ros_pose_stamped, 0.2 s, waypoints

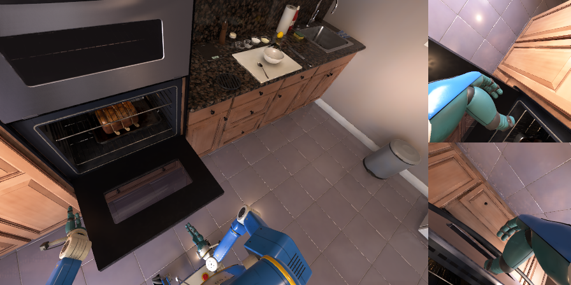R 386 -96 573, 86 12 49, 49 6 -87, 59, tips 15 10 124, 21 83 125, 4 83 125. L 675 344 834, 99 -11 -9, 7 -19 98, 57, tips 15 -11 124, 21 -82 125, 4 -83 125. Base. Camera 228 88 1779, 39 -43 -81, -56 -81 16
right_pose: {position: {x: 0.3863, y: -0.0960, z: 0.5730}, orientation: {x: -0.382, y: 0.330, z: -0.568, w: 0.650}}
right_gripper: {position: 0.0586}
right_thumb: {thumb_x: 0.0151, thumb_y: 0.0097, thumb_z: 0.1242}
right_index: {index_x: 0.0209, index_y: 0.0834, index_z: 0.1250}
right_middle: {middle_x: 0.0042, middle_y: 0.0833, middle_z: 0.1248}
left_pose: {position: {x: 0.6746, y: 0.3442, z: 0.8340}, orientation: {x: 0.593, y: 0.441, z: 0.492, w: 0.460}}
left_gripper: {position: 0.0565}
left_thumb: {thumb_x: 0.0154, thumb_y: -0.0113, thumb_z: 0.1244}
left_index: {index_x: 0.0211, index_y: -0.0825, index_z: 0.1253}
left_middle: {middle_x: 0.0042, middle_y: -0.0832, middle_z: 0.1252}
base: {forward: 0.0000, left: 0.0000, turn_left: 0.000}

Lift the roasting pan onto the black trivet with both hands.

right_pose: {position: {x: 0.3647, y: -0.1118, z: 0.5918}, orientation: {x: -0.377, y: 0.328, z: -0.573, w: 0.650}}
right_gripper: {position: 0.0581}
right_thumb: {thumb_x: 0.0154, thumb_y: 0.0106, thumb_z: 0.1240}
right_index: {index_x: 0.0209, index_y: 0.0839, index_z: 0.1252}
right_middle: {middle_x: 0.0042, middle_y: 0.0833, middle_z: 0.1247}
left_pose: {position: {x: 0.6814, y: 0.3288, z: 0.8279}, orientation: {x: 0.589, y: 0.445, z: 0.487, w: 0.467}}
left_gripper: {position: 0.0570}
left_thumb: {thumb_x: 0.0154, thumb_y: -0.0105, thumb_z: 0.1245}
left_index: {index_x: 0.0210, index_y: -0.0830, index_z: 0.1253}
left_middle: {middle_x: 0.0042, middle_y: -0.0837, middle_z: 0.1254}
base: {forward: -0.0009, left: -0.0005, turn_left: 0.001}
